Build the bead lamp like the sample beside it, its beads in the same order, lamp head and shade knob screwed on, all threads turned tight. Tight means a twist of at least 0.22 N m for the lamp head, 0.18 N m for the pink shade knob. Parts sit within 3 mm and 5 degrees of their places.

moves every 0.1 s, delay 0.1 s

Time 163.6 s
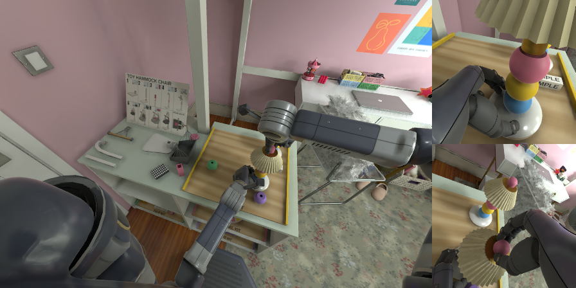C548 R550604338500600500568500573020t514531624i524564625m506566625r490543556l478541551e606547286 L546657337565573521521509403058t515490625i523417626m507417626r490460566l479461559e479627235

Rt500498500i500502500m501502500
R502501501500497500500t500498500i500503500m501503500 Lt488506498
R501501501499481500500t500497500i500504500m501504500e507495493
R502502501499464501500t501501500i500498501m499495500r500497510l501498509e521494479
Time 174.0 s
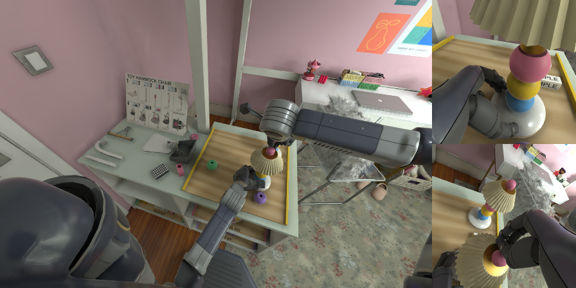C548 R551603339500600502567499574000t518553617i524558625m505551622r490543556l478542551e606547285 L546657336565573522520511403061t514492624i524417625m507415625r490460566l479460559e478627234

R502505498498501501500t496468506i501515501m501519503r500499506l501498507 Lt504494500
R502505498499493501500t495464507m500517503l501498506 Lm494502502
R501507497499474500500t494464506i500507501r500500502l500499504e514498487 Lt499501500
R501509497499459500500t495490505i500494500m500496500r500499503e524502476 Lt497503500
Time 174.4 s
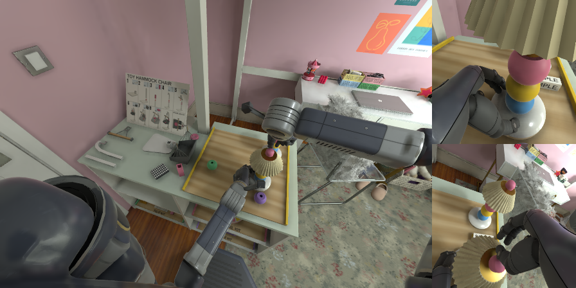C548 R552603339500600501564499576015t519540619i525571626m506568625r490541563l479539558e608547284 L546656337565573522520512403054t518486624i524417625m507417625r490460566l479460559e479627234

R502509497498454500500t495495504i499493500m500496500e527507471 Lt497504500
R502509497499463499500i499492499m500495500e519507478
R501508498500482500500t498493503i500492499m500496500r500500501e506501492 Lm494499502
R500507497499495500500t498492504i500493499m500496500e498498502
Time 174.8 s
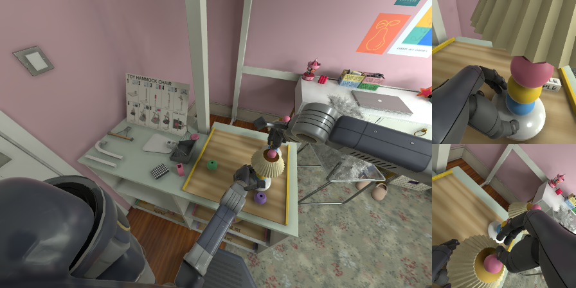C548 R552603339500600501511499599007t517544620i524565626m506566625r490540565l478539560e619550272 L546656337565572523520513403057t515489624i524417625m507417625r490460566l479460559e478627235

R501507497499498500500i500494500m500495500 Lm494498502
R501507497499504500500t498491504i500495500m500496500
R502506497499517500500t498491504i500495500m500496500
R502506497499527500500t498492504i500494499m500495500e479490525
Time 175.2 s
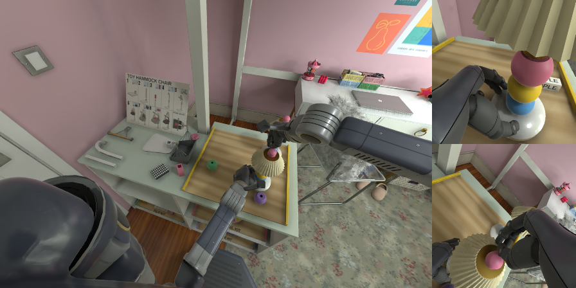C548 R552603339500600500509500600000t517548620i524558626m506561625r490540566l478539560e620550271 L546656337565573523520512403057t515490624i524417625m506417625r490460566l479460559e479627234

R500506498500530500500i499494499m500495500e473490529 Lm494498502
R500506498500531500500t498492504i499494499m500495500e472493529
R501506498499531500500t498493504m500495500e471496528 Lm495498502
R501506498499525500500t498494504i499494499m500494500e475498523
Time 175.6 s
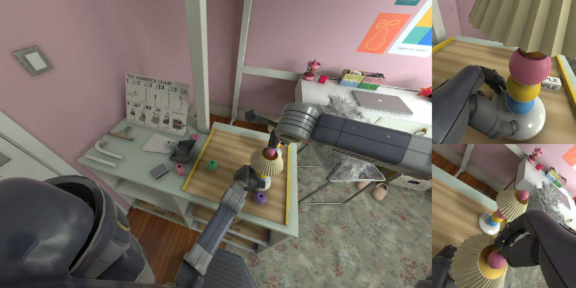C548 R552603339499600501550499587000t517550621i525556626m506556626r490540566l478539560e612547280 L546656337565573523520512403058t515490624i524417625m506417625r490460566l479460559e479627234

R501506497499513500500t499497501i498492498m500495498r500500499l501500499
Rt500509495i496485495m499489494r500500497l501501498
Rt501521488i494479491m498484490l501500497 Lm496497502
Rt501521487m498485491r500500497l501500497
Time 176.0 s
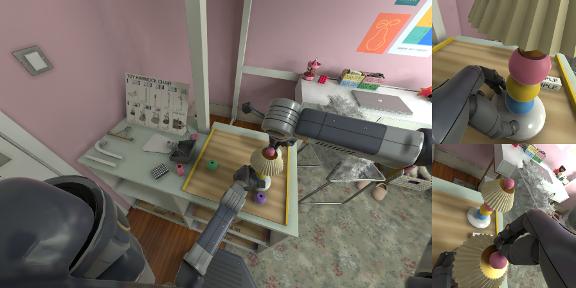C548 R552603339499600501568499573000t518550622i526556627m506553626r490540566l479539559e607547285 L546656337565573522520512403058t515490624i524417625m506417625r490460566l479460559e479627234

Rt500512493i496484494m499491495r500500497l501500497
Rt501521487i497477490m497487493r500500497 Lm496497501
Rt501520488m497488493r500500497l500500498
R502504501t500514493i495481493m498491495r500501497l500500498
